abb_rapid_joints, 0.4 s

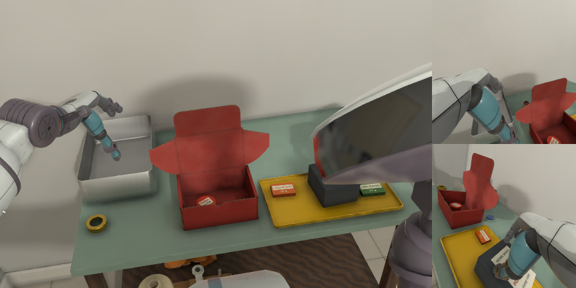R joints 65 50 -40 104 68 -55 8, 757 -198 118, 4 25 -97, 85 51 17, 39, tips 21 17 153, 22 99 155, 9 54 93. L joints 96 79 -64 108 82 -38 37, 760 379 340, 25 -44 -86, -96 -1 -28, 119, tips 21 14 152, 30 -130 154, 6 -130 154. Torso joints 445. Base. Camera -79 212 883, 80 -7 -60, -14 -99 -7
T_ROB_R: MoveAbsJ [65.5,50.4,-40.1,104.1,67.8,-54.7,7.6], vmax, fine, tool0;
T_ROB_R: g_MoveTo 39.3;
T_ROB_R: Set_thumb [21.3,16.9,153.5];
T_ROB_R: Set_index [21.6,99.2,154.7];
T_ROB_R: Set_middle [8.7,54.1,92.5];
T_ROB_L: MoveAbsJ [96.4,78.7,-64.1,108.3,82.1,-38.4,37.0], vmax, fine, tool0;
T_ROB_L: g_MoveTo 119.0;
T_ROB_L: Set_thumb [21.4,13.5,151.9];
T_ROB_L: Set_index [29.9,-129.7,153.6];
T_ROB_L: Set_middle [5.8,-130.2,154.5];
Set_torso [444.6];
Set_base [0.0,0.0,0.0];

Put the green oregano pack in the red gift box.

T_ROB_R: MoveAbsJ [60.0,56.1,-35.0,104.1,65.6,-53.3,22.4], vmax, fine, tool0;
T_ROB_R: Set_thumb [21.4,17.1,153.5];
T_ROB_R: Set_index [21.6,99.4,154.8];
T_ROB_R: Set_middle [8.8,54.6,92.1];
T_ROB_L: MoveAbsJ [96.4,78.6,-64.1,108.3,82.1,-38.5,37.1], vmax, fine, tool0;
T_ROB_L: Set_index [29.9,-129.5,153.6];
T_ROB_L: Set_middle [5.8,-130.1,154.5];
